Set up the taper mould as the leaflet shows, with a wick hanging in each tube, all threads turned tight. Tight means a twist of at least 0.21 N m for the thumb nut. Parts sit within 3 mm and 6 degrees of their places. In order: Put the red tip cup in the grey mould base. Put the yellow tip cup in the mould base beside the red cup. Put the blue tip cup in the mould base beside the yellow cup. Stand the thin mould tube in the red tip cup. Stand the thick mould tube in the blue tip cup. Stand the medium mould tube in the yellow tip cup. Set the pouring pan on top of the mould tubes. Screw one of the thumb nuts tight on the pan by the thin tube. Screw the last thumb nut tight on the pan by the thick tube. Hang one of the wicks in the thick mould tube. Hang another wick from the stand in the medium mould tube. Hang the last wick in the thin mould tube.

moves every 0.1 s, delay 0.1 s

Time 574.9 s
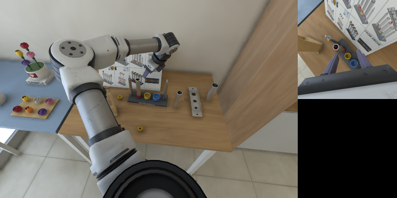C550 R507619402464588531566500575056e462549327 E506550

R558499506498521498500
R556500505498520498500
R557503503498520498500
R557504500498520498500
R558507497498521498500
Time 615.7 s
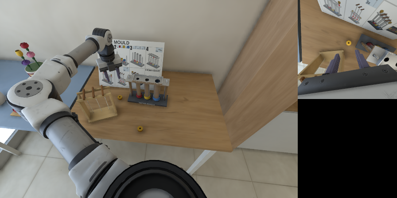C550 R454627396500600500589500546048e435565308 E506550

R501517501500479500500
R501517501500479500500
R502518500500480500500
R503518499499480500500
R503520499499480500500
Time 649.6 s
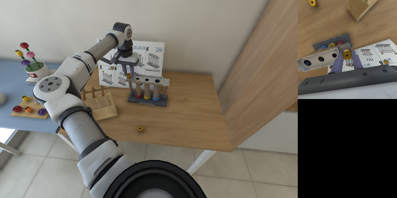C550 R476623400500600499403500524030e442569317 E506550

hold
R500500500500488500500
R500500500500468500500
R500500500499451500500e500502500
R500500500499445500500
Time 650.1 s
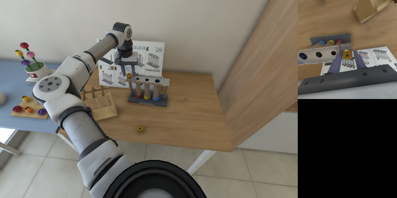C550 R476623400500600500400500497038e442569316 E506550

R500500500499444500500
R500500500499444500500
R500500499499444500500
R500500500499444500500
R500500500499445501500
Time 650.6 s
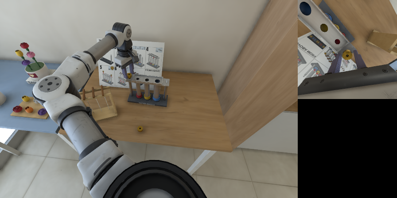C550 R476623400501600499447500415038e442569316 E506550

R500500500499445501500
R500500500499444501500
R500500500500444500500
R500500500500444500500e499502500
R500500500499444500500
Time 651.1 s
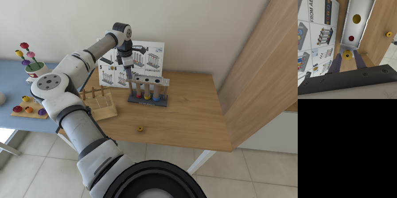C550 R476623400501600500539500408038e442567316 E506550

R500500500499444500500
R500500500499444500500
R500500500499444500500
R500500500499444500500
R500500500499445501500
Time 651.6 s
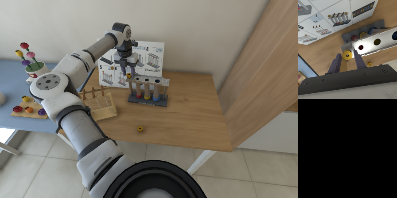C550 R476623400501600500598499481038e442567316 E506550

R500500500499445501500
R501500500499444501500
R500500500499444500500
R500500500499444500500
R499500500499444500500
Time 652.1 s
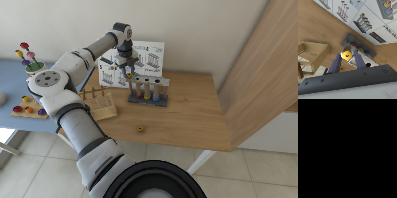C550 R476623400501600500572500570038e442564316 E506550

R500500500500456501500
R500499500500476500500
hold
R500500500
R500501500500501500484
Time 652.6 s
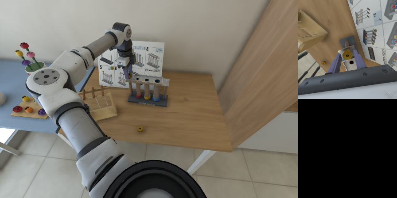C550 R476623400501600500529500596038e442563316 E506550

hold
R500500500
hold
hold
hold
R500500500500512500494
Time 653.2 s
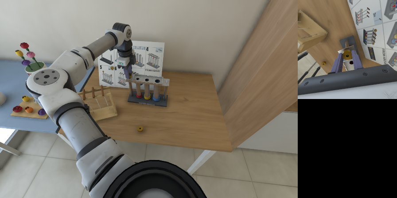C550 R476623400501600500529500596027e442563316 E506550

R500500500500534500500
R500500500501552500500
R500500500501559500500
R500500500501560500500
R500500500501561499500
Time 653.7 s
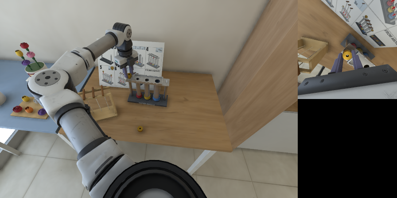C550 R476623400500600499578500562027e442564316 E506550

R500500500502561499500
R500500500502560499500
R500500500501560499500
R500500500501560499500
R500500500501560499500
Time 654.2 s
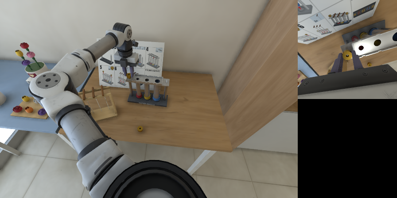C550 R476623400500600500593500463027e442566316 E506550

R500500500501560499500
R500500500500560499500
R500500500501560499500
R500500500501561499500
R500500500501561499500
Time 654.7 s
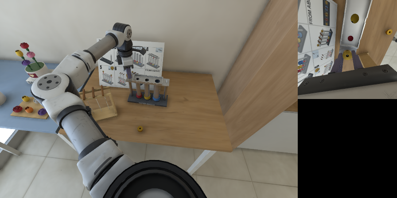C550 R476623400501600500515499401027e442567316 E506550

R500500500501560500500
R499500500501560500500
R499500500501548500500
R500500500501526499500
R500500500500509500500
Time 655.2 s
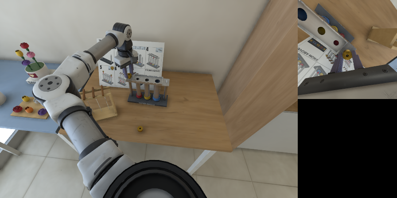C550 R475623400500600499426500433028e442568316 E506550

hold
R500500500500502500492
hold
hold
R500500500500501500511
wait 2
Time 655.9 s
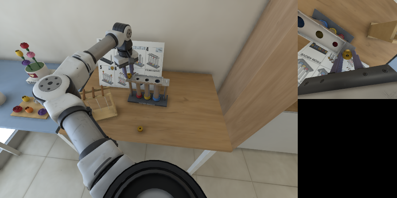C550 R476623400501600499421500439028e442569316 E506550

hold
hold
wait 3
R500491499
R501483496500499500500
R505480485500494500500e492494491
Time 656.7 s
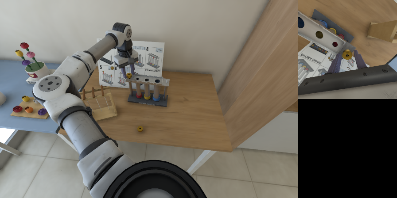C550 R476622400501600499421500439039e442568316 E506550

R510485471500490500508
R514494457500486500500
R515503449500484500500
R514515447499483500500
R512525449499483500500
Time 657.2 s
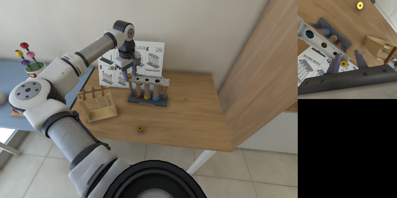C550 R481617385500600500433500426047e434566307 E506550

R511531451499482500500
R511533453500482500500
R511533453499482500500
R511533453499482500500
R511532453499483500500
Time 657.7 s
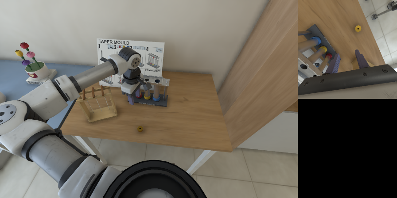C550 R487633358500600500461500408047e424572291 E506550

R511532456500484500500
R509532466500487500500e494520485
R505529478500490500500
R502519490
hold
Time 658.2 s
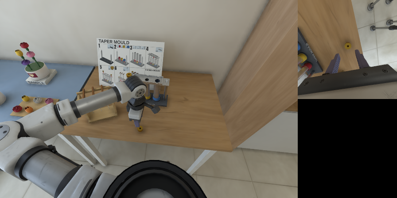C550 R491648341500600500484500401047e421579284 E506550

R500501500
hold
hold
hold
R501509501
R501519502
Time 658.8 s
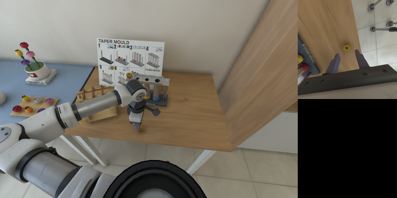C550 R491649340500600500484500401047e421580284 E506550

R501527502499500499500
R501529502
R501525501
R500519500
R499510500
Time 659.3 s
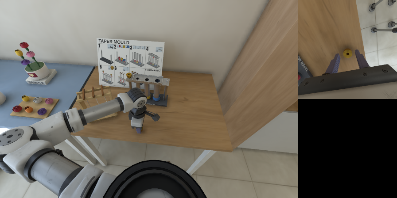C550 R492661341501600499484499401047e422586286 E506550

R500504500
hold
hold
hold
R500500500500500500476
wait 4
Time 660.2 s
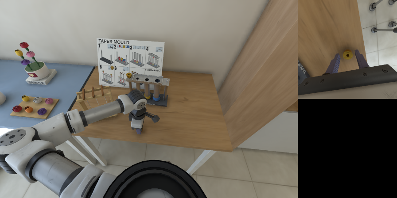C550 R492663341501600499484500401039e422587286 E506550

hold
hold
hold
R500500500500500500493
R500500500500500500504
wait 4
R500490500500499500500
R501480501500498500500
R503476503500493500500e500492502
R505478506500488500500e503497506
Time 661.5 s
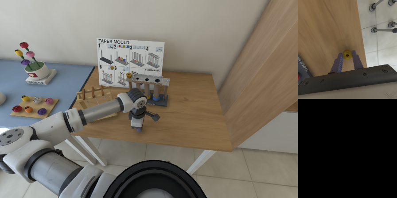C550 R492660341501600500485500401028e422585286 E506550

R507481510500484500500
R508483512500481501500
R510483513500480500500
R510483514500480500500
R511484515500480500500
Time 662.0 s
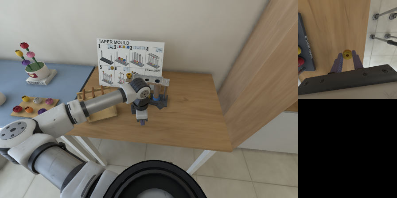C550 R495650346500600500513500401028e424583291 E506550

R511484515500480500500
R511484515500480500500
R511484515500481500500
R511484514500481500500
R511483514500480500500
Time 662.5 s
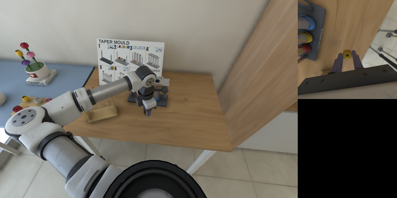C550 R501642354500600500546500411028e428581299 E506550

R511483514500480500500e510496515
R510484514500480500500
R510484514500480500500
R510484513500480500500
R510484513500480500500
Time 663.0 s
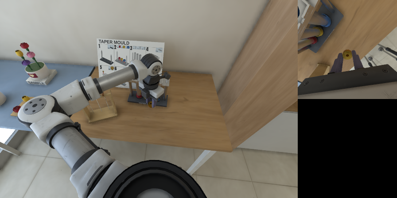C550 R506634361501600500574500432028e433578307 E506550

R510484513500480500500
R510483513500481500500
R510484513500481500500
R510484513500480500500
R510484513500480500500
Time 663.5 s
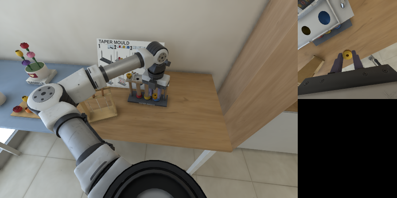C550 R511626367501600500592500462028e438573313 E506550

R510485514500480500500
R511485514500480500500
R511485515500480500500
R511486516500481500500
R511487518500480500500e516495513
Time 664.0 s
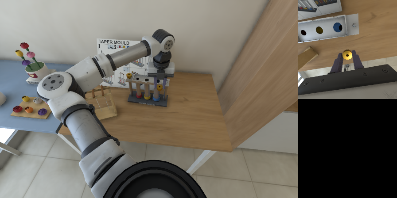C550 R517618374501600500600500496028e445568319 E506550

R512487518500480500500
R512488519500480500500
R511489519500480500500
R510491519500480500500
R510493517500481501500
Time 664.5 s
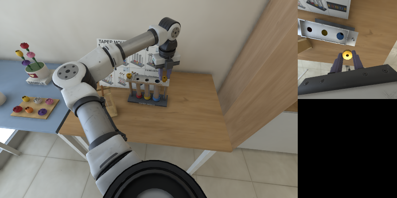C550 R522612384501600500595499531028e453565325 E506550

R509496515500482501500
R507499512500484500500
R504506509500489500500
R503511505500495500500
R501510502500498500500
